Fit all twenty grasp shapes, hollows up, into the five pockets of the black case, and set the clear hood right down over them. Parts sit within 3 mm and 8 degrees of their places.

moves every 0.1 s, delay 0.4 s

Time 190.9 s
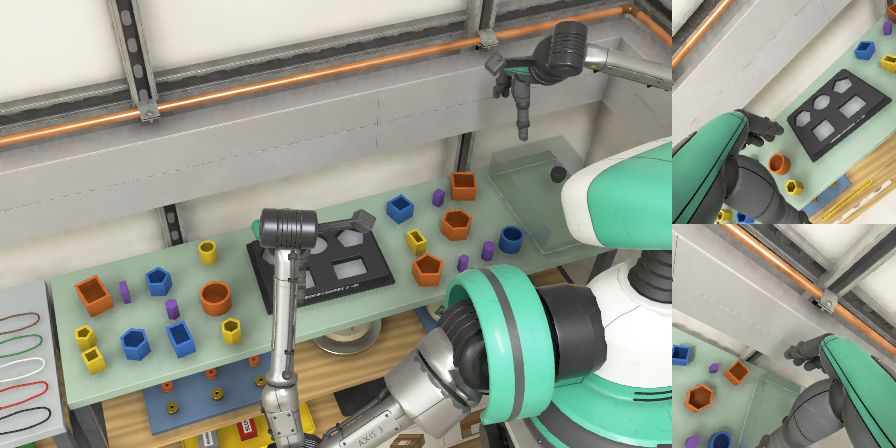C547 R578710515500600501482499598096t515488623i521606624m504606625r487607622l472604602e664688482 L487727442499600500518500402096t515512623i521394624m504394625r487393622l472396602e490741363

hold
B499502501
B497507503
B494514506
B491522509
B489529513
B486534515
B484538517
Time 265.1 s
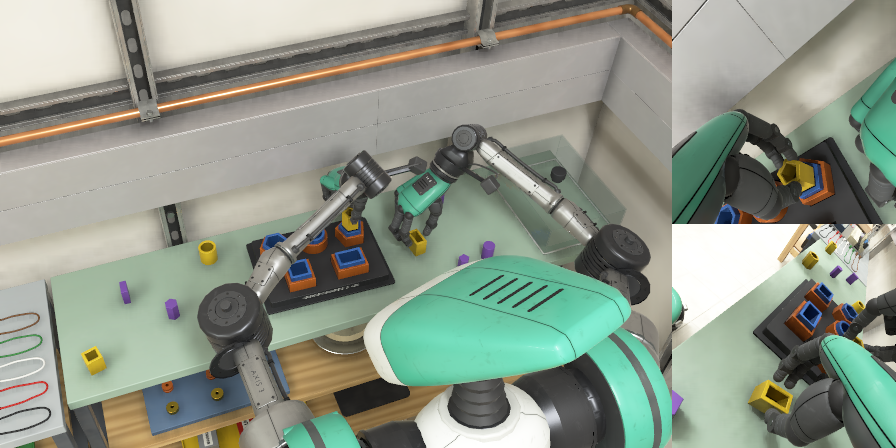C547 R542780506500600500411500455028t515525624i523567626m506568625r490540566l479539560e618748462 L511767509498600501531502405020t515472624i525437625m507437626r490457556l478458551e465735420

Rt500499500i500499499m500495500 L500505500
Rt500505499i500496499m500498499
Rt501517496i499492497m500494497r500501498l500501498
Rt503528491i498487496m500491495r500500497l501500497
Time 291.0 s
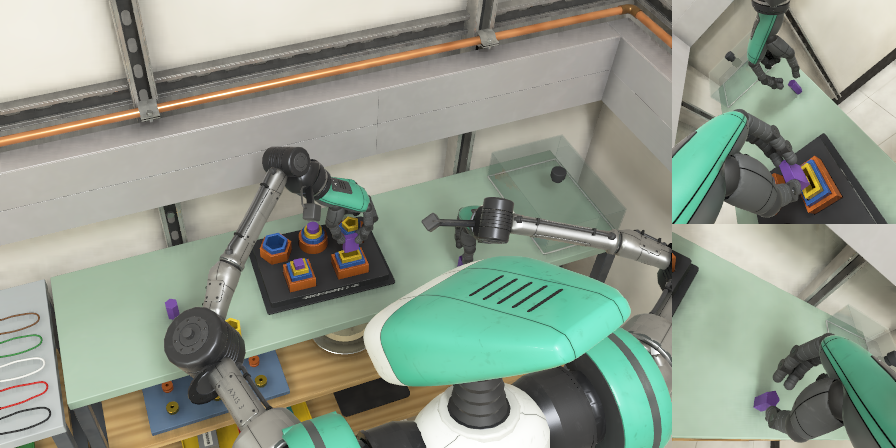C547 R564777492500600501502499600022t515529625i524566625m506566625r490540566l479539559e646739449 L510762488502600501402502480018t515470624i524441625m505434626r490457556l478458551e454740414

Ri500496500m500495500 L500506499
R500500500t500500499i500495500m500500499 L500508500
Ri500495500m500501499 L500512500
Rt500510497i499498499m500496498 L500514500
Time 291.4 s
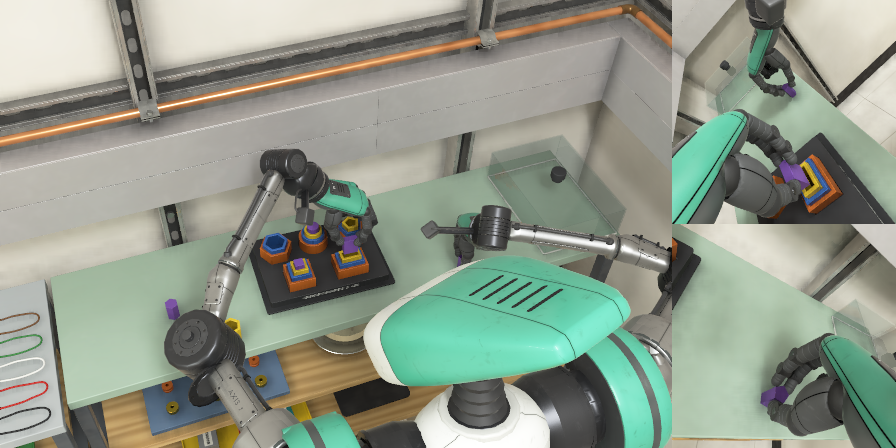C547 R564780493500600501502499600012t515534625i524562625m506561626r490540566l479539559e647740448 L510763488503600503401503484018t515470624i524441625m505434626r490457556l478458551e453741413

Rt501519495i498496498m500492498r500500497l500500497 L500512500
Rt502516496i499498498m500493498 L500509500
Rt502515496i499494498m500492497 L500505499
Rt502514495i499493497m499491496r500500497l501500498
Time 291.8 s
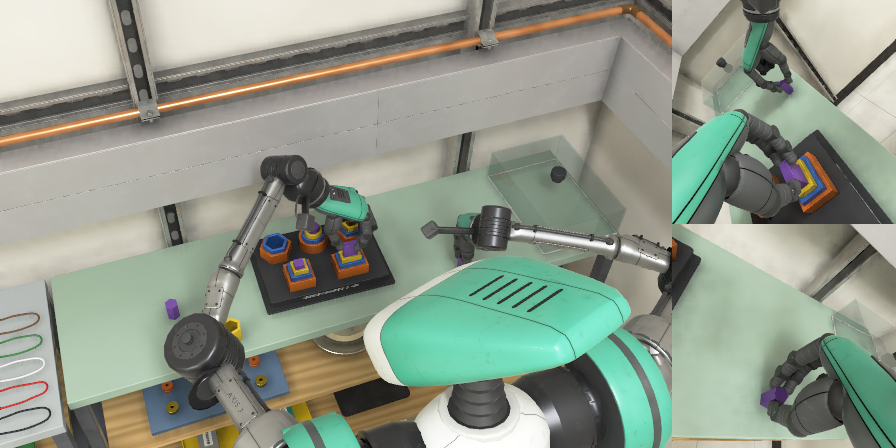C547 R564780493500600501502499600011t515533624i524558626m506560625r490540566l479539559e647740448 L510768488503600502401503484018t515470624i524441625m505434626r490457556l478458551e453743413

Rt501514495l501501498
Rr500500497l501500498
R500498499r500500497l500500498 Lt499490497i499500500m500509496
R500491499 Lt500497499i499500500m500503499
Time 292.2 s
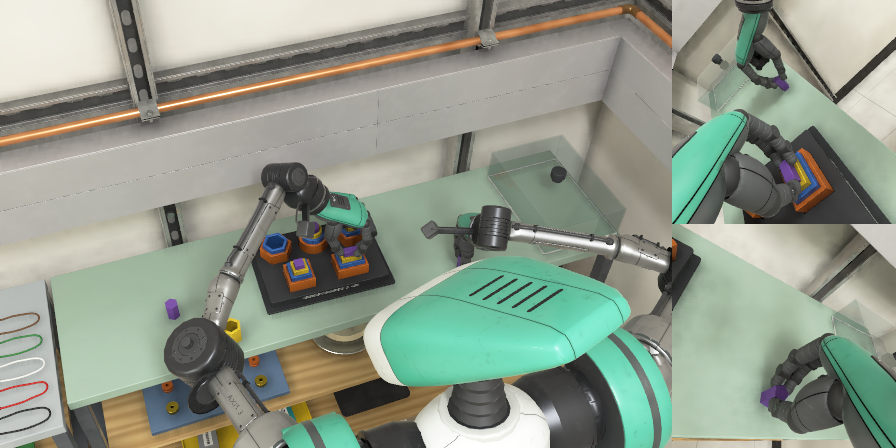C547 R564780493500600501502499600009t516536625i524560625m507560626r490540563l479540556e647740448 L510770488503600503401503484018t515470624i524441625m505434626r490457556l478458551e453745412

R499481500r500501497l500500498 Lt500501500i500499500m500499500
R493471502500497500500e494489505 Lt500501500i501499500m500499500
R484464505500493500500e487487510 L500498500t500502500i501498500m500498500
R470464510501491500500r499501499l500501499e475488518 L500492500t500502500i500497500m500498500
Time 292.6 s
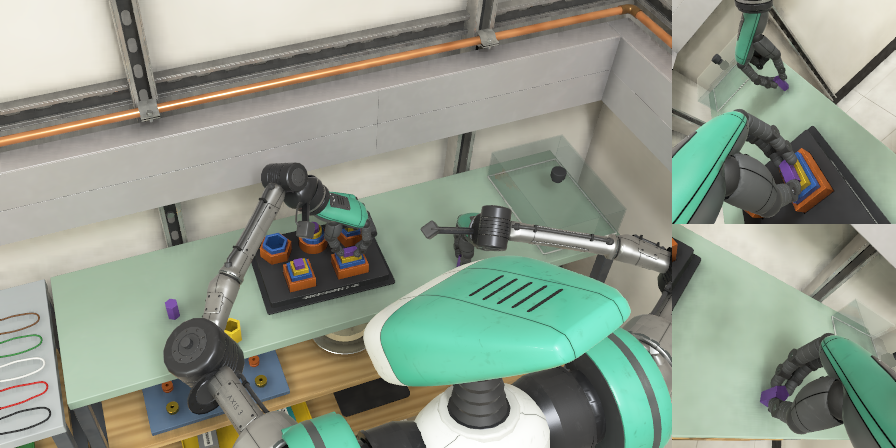C547 R564779492500600501502499600009t516536625i524560625m506560625r491540559l479540554e647740448 L510770488503600503401503484018t515470624i523440625m505434626r490457556l478458551e453745412

R457472513501491499500e462491525 L499486499500499500500t500506500i500492500m500495500r500501501l500501501
R448482516500491499500 L490485493500493500500t500510500i500486501m500490500r500501502l500500503
R444489517500491500500t501516494i498492498m500490496r500501499l500501499 L478490486500486499500t500511500i500486501m501490500r500502506l500501503
R443495517501491500500t501518493m500489495 L468495478500481499500m501494500r500501504l501502506e462503465
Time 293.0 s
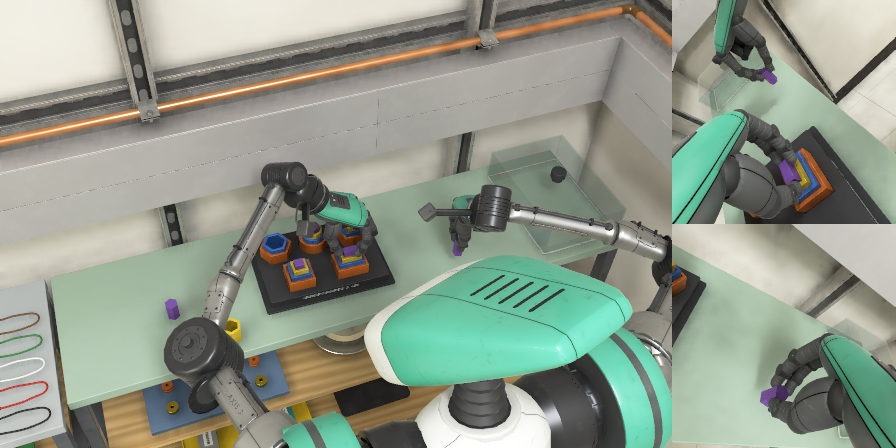C547 R557766495500600501495499600009t516536625i524560625m506560625r491541557l479540552e641736453 L510769488503600503401503484023t515473624i524439625m505431626r490457556l478458551e453744412

R443498516502491500500t501520493i498490497r500502499 L464497474501480498500i500495500m501498499e461502459
R443501517501491501500 L462498473501480499500r500502503l500500503
R446501517501491501500 L461499473500481499500r500502503l500500502
R457504514501493501500e463498504 L462500473500481499500r500501503
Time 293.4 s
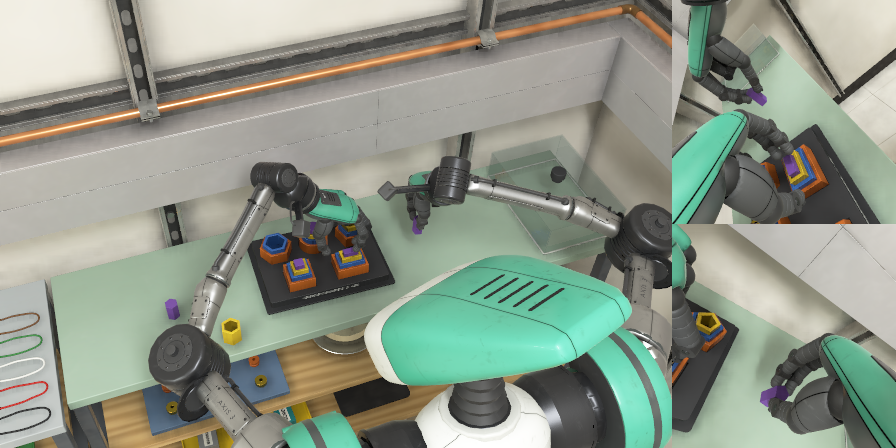C547 R535760502501600501482499598008t516536624i524560625m506559625r490542556l478542551e621734462 L503765483503600503405504468046t515483624i524424626m506421626r490459560l478460555e444744405

R469505510502495501500 L462500474500481499500r500500502
R484503505502497501500 L462500473500481499500l501500501
L462500473500481499500r500499501
Rt500517494i499492497 L462502473500480499500r500499501e488491450
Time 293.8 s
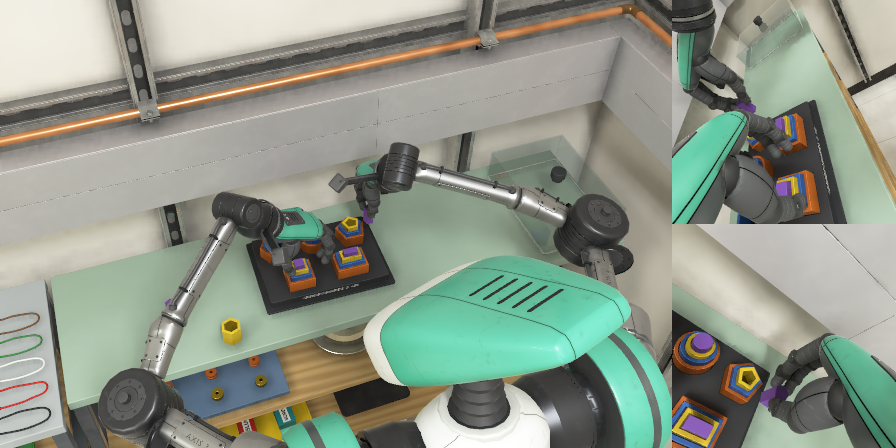C547 R514761508501600501470499596008t516536625i524560625m506560625r490543556l478542551e603733466 L487765472503600506418506443049t515485624i524422625m507421625r490461564l478461558e431744386

R501500500t500514495i499494498m500491496 L463504473500480499500r500499501
L463510474500481499500
L466517476500482499500
Rm499491496 L477521484500485499500
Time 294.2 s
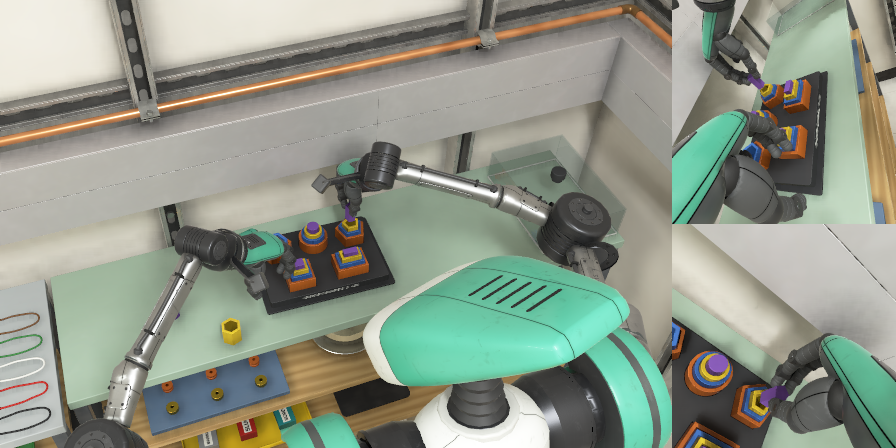C547 R510762509501600503468498595008t516536625i524560625m506559625r490543556l478542551e599733466 L472765462503600507437508423049t515485624i524422625m507421625r490460565l479461559e424743366

L489521492500489499500
L497514497500494500500
hold
hold
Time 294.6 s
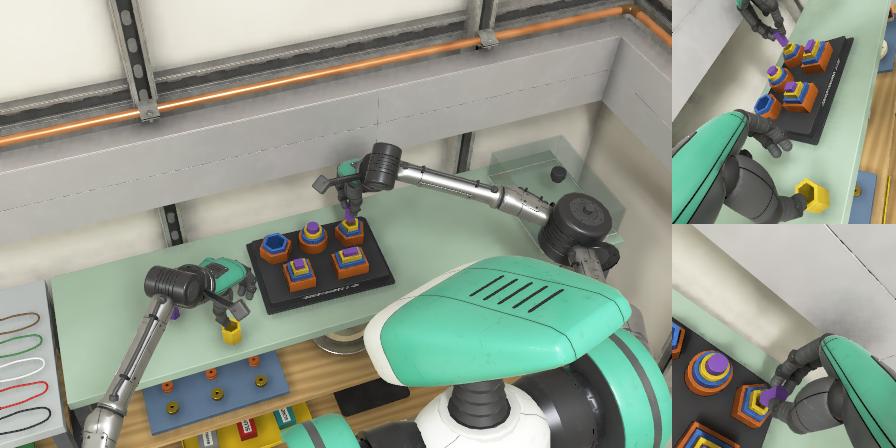C547 R510762509501600503468497595009t515536625i524559625m507559625r490543556l478542551e600733466 L459771453503600509458509410049t515485624i524422625m507421625r490460566l479461559e423740348

hold
R500503500499499499500 L500507500t500495500i500505500m500505500
R500507501 L499514500
R499510501500499499500 L499515500t500495500i500505500
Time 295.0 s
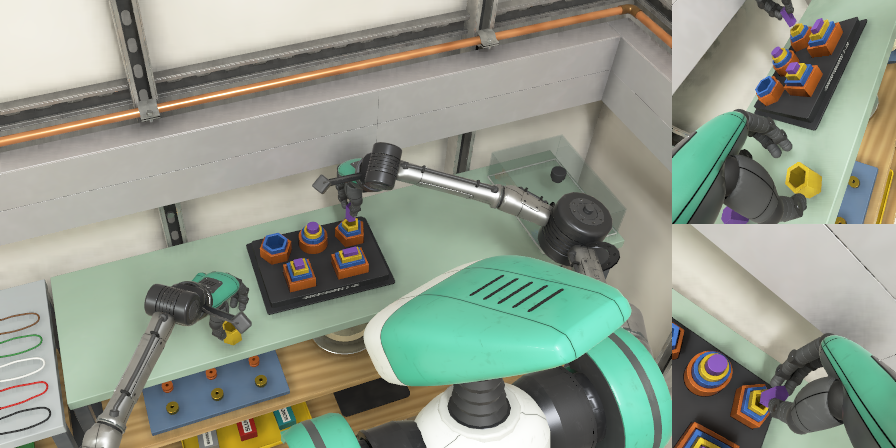C547 R510762509501600503468497595009t515536625i524559625m506559625r490543556l478542551e600733466 L458775452503600509463509408049t515485624i524422625m507421625r490460566l479461559e423740346

R500509500 L500510500t500495500i500505500m500505500
R500510499 Lt500496500i500505500
R501512499 Lt500496500i500505500m500504500
R500512499 L500499500t500495500i500506500m500504500
R500509500 Li500506500m500504500
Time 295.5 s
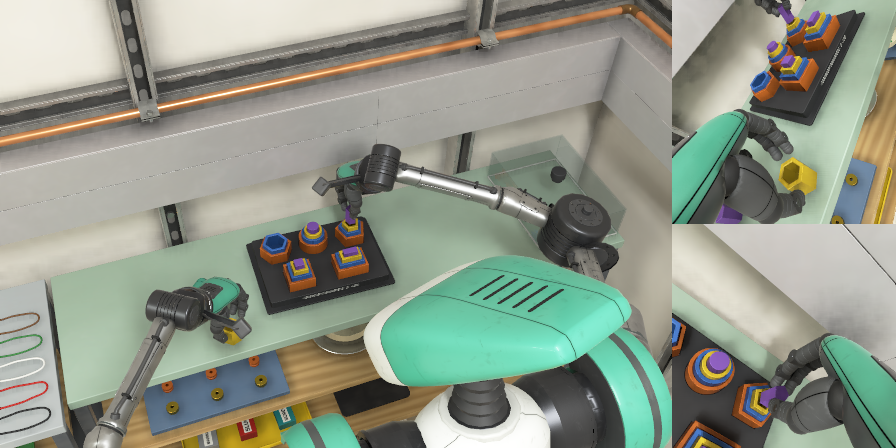C547 R510765510502600503467498594009t515536625i524559625m506559625r490543556l478542551e599734466 L458780452503600509463509408039t515480624i524427625m506426625r490460566l479461559e423740345

R500505500 Lt500500499i500501500m500505500
Lt501495499i499503499m500501500
Lt501486497i499506498m500503498r500500498l500500498
Lt502478495i499510497m499506497r500500497
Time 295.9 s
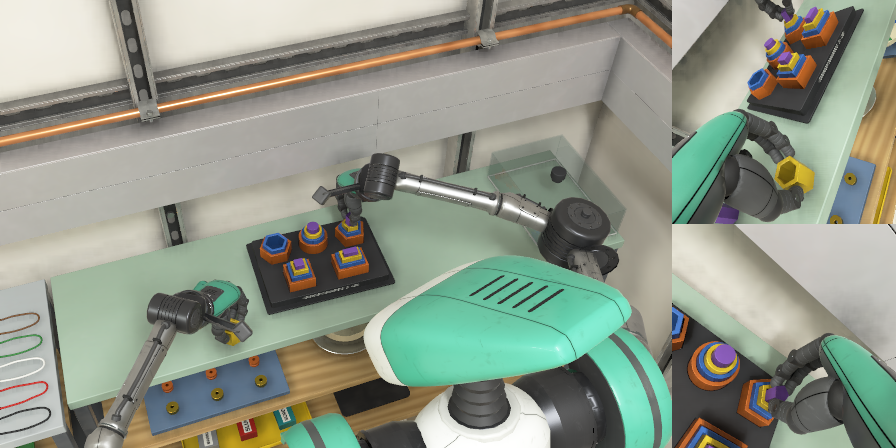C547 R510769509502600503467498594009t515536625i524559625m506559625r490543556l478542551e600736466 L458781452503600509463509408030t515476625i524432626m506431625r490460566l479461559e423740345

Rt500511497i499496499m500493497 L500499500t502475492i499512496m499510496l500500497
Rt500504499i500499500m500497499 L500492500t503472491i498515496m499512496r500500497
Rt500499500i500501500m500501500 L501483501500498500500i498515495r500500497l501499498
Rt500499500i500502500 L503473506500492500500m500513495l501499498
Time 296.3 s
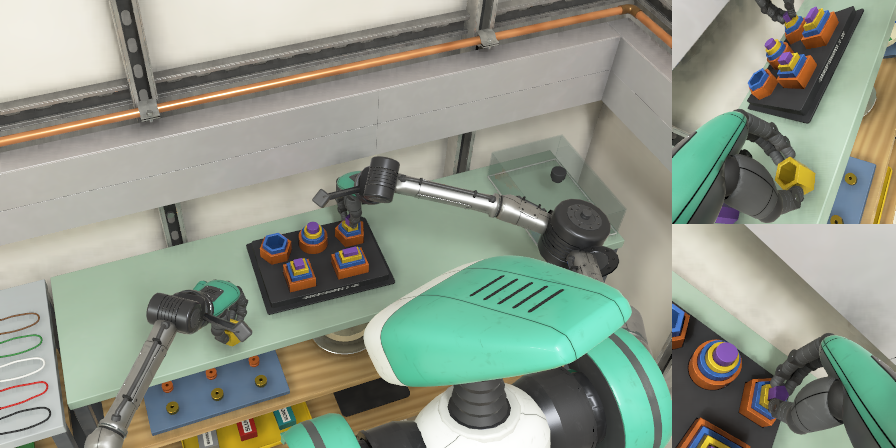C547 R510770510502600503467498594009t515536625i524559625m506559625r490543556l478542551e600736466 L458780452503600509463509408028t515476624i524433626m507432625r490460565l479461559e423740345

R500499500t500499500i500502500m500502500 L506468513500487500500t503472490r500500497l501499498
R500492500t500498500i500503500m500503500 L511468526500483500500
R502485500t500493499i500506500m500506500r500499501l500499501 L515474538500482500500m499512496r500499497l500500498e501503551
R514483498t500489499i500511500m500511500r500499502 L518482546500482501500e505502559
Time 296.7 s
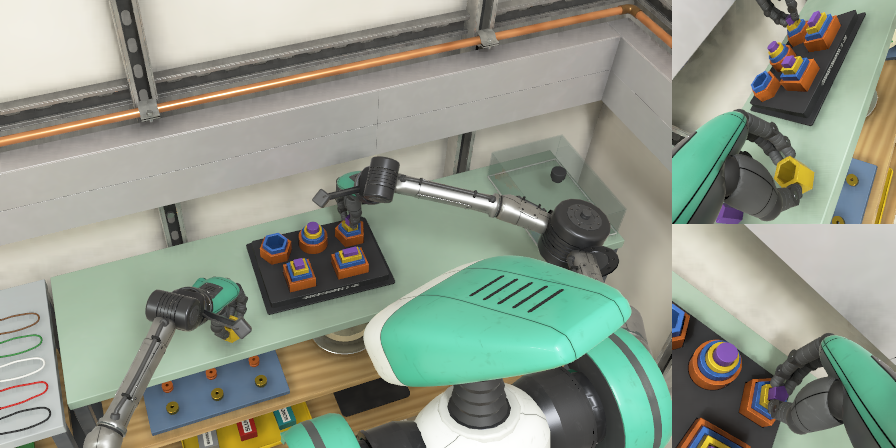C547 R510770509502600503467498594011t515534625i524560625m506560626r490543556l478542551e600736466 L458776452503600509465509407027t514474624i524434625m506432625r490460561l479460556e423740346

R528486495499500500500t500485499i500515500m500514499r500498506l500498505 L519490549500482501500t504472490l500500498
R540486493t500483500i500517500m500517500r500499504l500499504 L520495550500482501500
R546485491t500486500i500513500m500513500r500497504l501498504e543495493 L520499549501482501500m499513495r499499499l500499498
R549484491r500499505l501499504e546494490 L519501549501482501500
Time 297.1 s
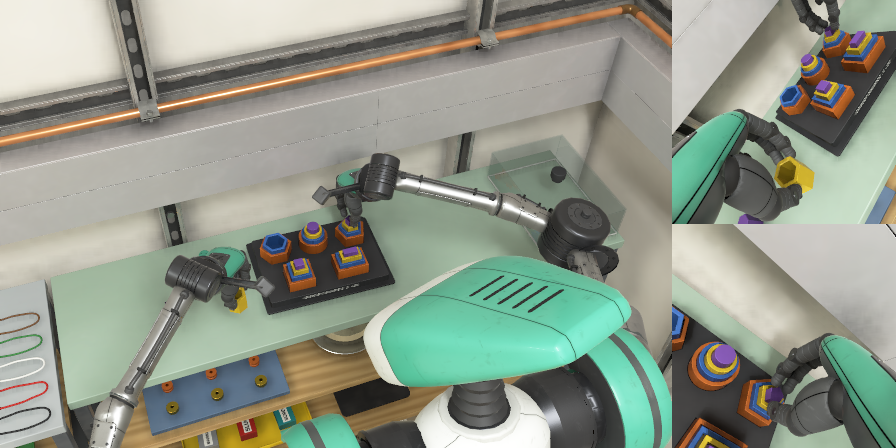C547 R510767509502600503467498594020t515530625i524565625m506565625r490543556l478541551e601735466 L462765464501600509488509401026t514474624i524434625m507432625r491459558l479459553e423741365

R549483490e546494487 L518502547501483501500
R548485490499500500500 L515504539501486501500r500499499
R548484490r500500502 L511504528501489501500
R548484490499500500500r500500501l500500501 L505504514
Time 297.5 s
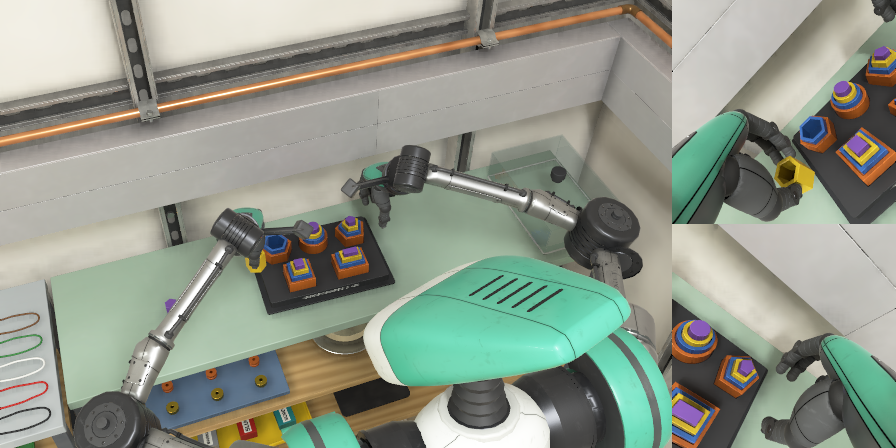C547 R527761506501600503467498594056t515512624i524583625m506583625r490540562l478539556e618733463 L470763484498600509513509401026t515474624i524434625m506432625r490459557l479459551e432741388

R548484489499500500500 L502502504
R548484490
R547484492499500500500
R540486494 L500500500
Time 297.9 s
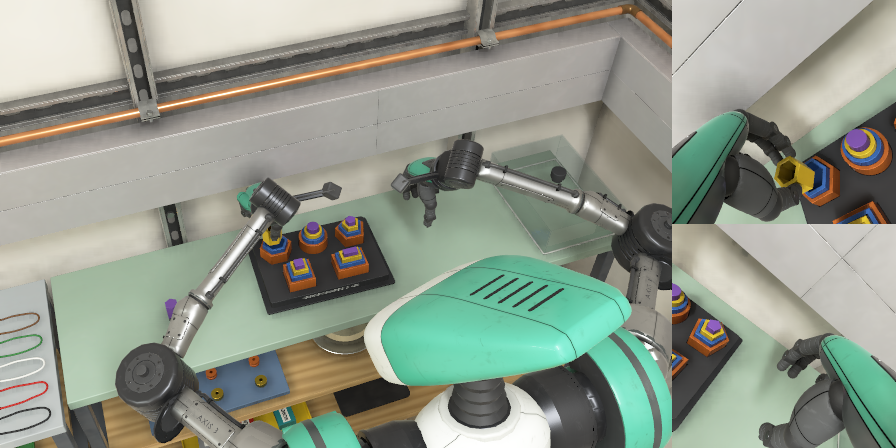C547 R546755502501600502467498594060t515509624i524585625m506585625r490540566l479539559e635733456 L475764499496600509531510405026t515474624i524434625m506432625r490458556l478458551e440741401

R530489496
R516494497
hold
hold
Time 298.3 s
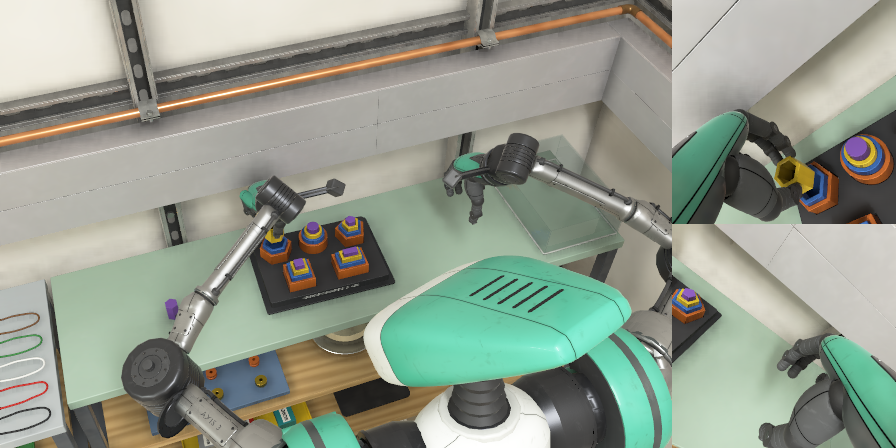C547 R565749499500600502467498594060t515509624i524585625m506585625r490540566l479539560e649732446 L475764499496599510531511405026t515474624i524434625m506432625r490458556l478458551e440741401

hold
L501503499499498501500
L501507498498496501500
L501510498
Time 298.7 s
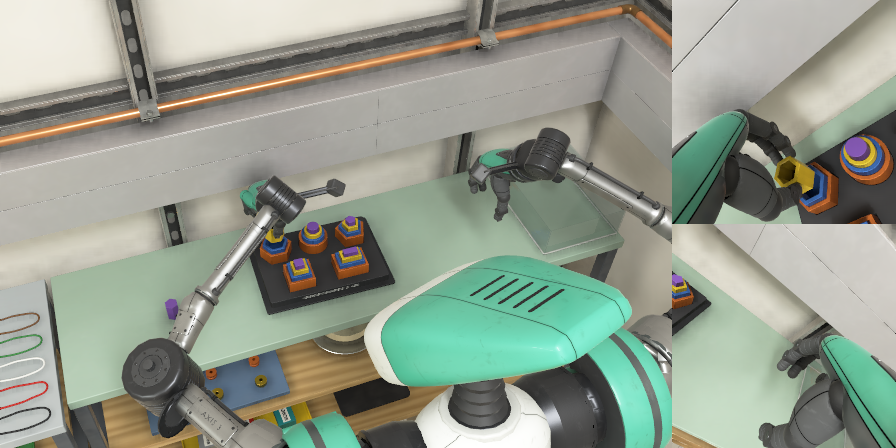C547 R571746498501600501467499594060t515509624i524585625m506585625r490540566l479539560e652732444 L475764499496599510531511405026t515474624i524434625m506432625r490458556l478458551e440741401

L500510499
L499510499
L500509500
L500509500
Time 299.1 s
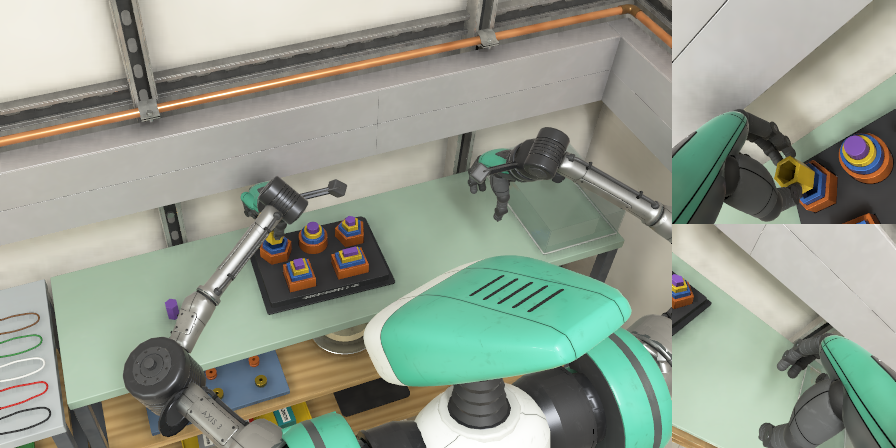C547 R571746498501600501467499594060t515509624i524585625m506585625r490540566l479539560e652732444 L475766499494600508534509406026t515474624i524434625m506432625r490458556l478458551e441742402

L500508500
L500505500
hold
hold
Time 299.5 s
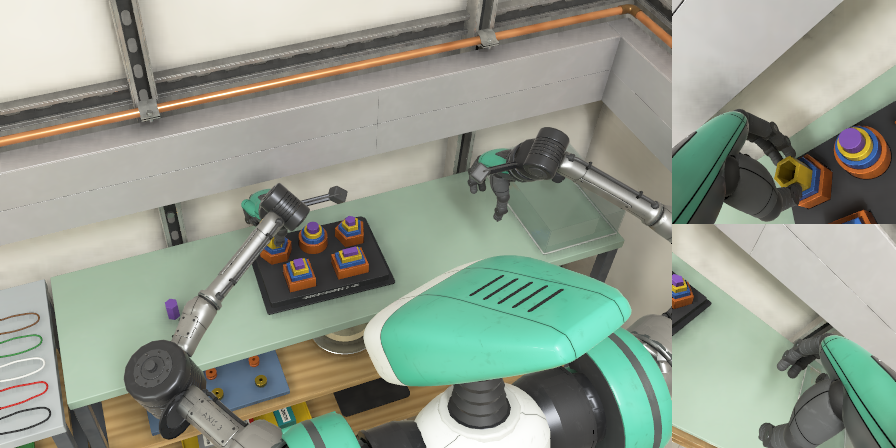C547 R571746498501600501467499594060t515509624i524585625m506585625r490540566l479539560e652732444 L475770499494600508534509406026t515474624i524434625m506432625r490458556l478458551e440743401

hold
R508494507500505501500t500506500i500495500m500495500 Lt502486497i498508498m500507498
R518490516500510501500 Lt501500500i500501500m500501500
R529490526500513500500i500495500m500495500 Lt500501500i500499500m500499500
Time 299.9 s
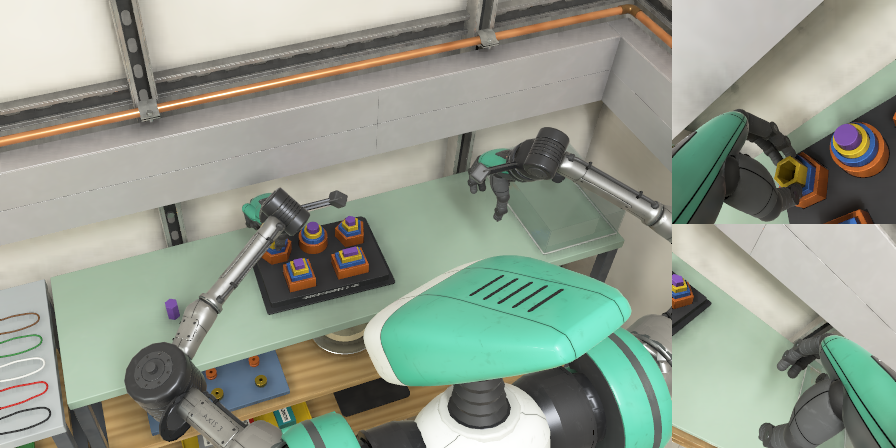C547 R571746498501600501467499594060t515509624i524585625m506585625r490540566l479539560e652732444 L475772499494600508534509406026t515474624i524434625m506432625r490458556l478458551e440744401

R537494533500513499500i499499500m500499500 L500498499t500501500i501498500m500498500
R541497536500513500500t500511499i499494500m500495499r500500498l500501498e505499495 L500490499t500501500i500498500m500497500
R542499536500514500500t500501500i500499500m500499500r500501500l500501500e504499496 L498481498500501500500t500502500i500497500m500497500
R541500536500514500500t501511499i500493500m500493499r500500499l500501499e501498499 L488482491500506500500t500505500i500495500m500495500r500500503l500500502e489492488
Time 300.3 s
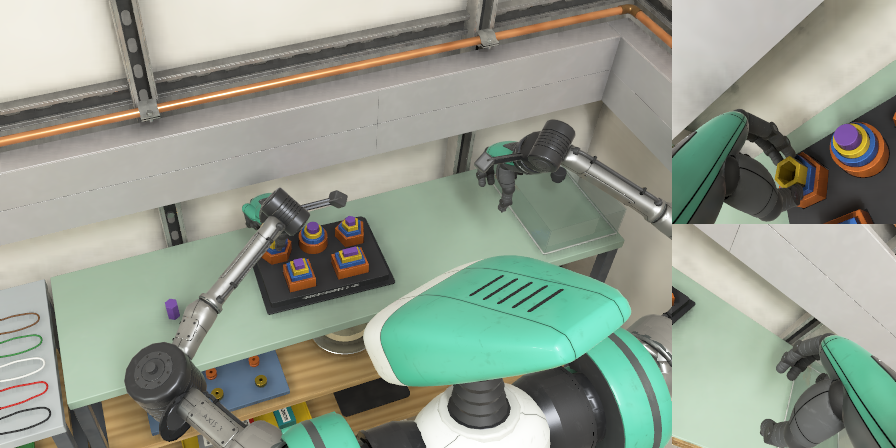C547 R577744503500600501478499597050t515514624i524580625m506580625r490540566l479539560e652732443 L475772499494600508534509406030t515477625i524433626m506432625r490458556l478458551e440744401

R541501536501513499500t500496500i500501500m500500501r500500501l501500501 L474489481500511500500t500503500i500496500m500497500r500501504l500501503e479495472
R540503536501513499500m500501500 L461495472500514499500r500503504l501502506e472500458
R539508535501513499500t499494501 L455498467500515498500i499499500r500500504l500501503e472502451
R536519532500514500500 L453499465500515499500r500500504e476502449
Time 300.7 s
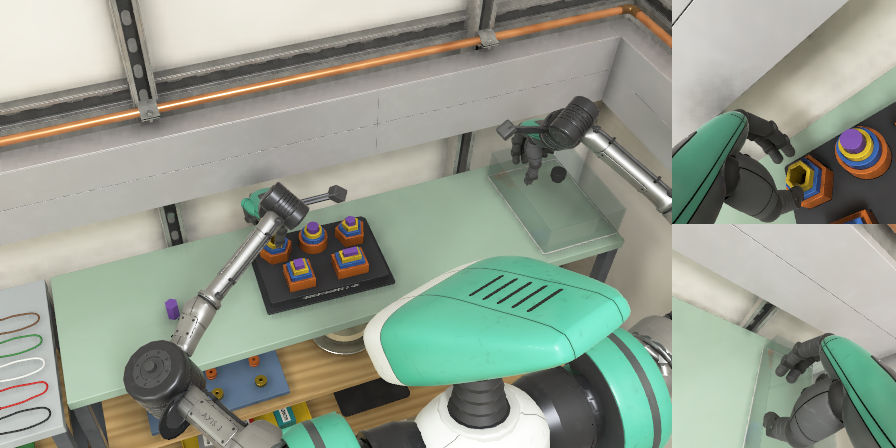C547 R594743518500600500496500600042t515520624i524576625m506577625r490540565l478540559e653731442 L474767497495600508531509405035t515479625i524429626m506428625r490458556l478458551e439742400

R531527528501513500500 L453499466500514499500r500500504l500500502e481501450
R521531518501511500500 L454501465500514499500r500501503e485498451
R510529508501508499500 L454504465500514499500r500500502
R501518502 L454508466500515499500r500500502l500500502
